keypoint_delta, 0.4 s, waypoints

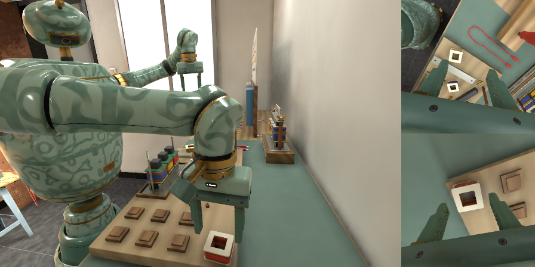R 13 268 282, 0 100 1, -94 0 33, 63. L -44 63 887, 1 100 0, 99 -1 15, 60. Base. Camera 348, -2 29 96, 100 7 0

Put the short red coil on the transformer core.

R500535502502500499502501501 L500500500 B500500500
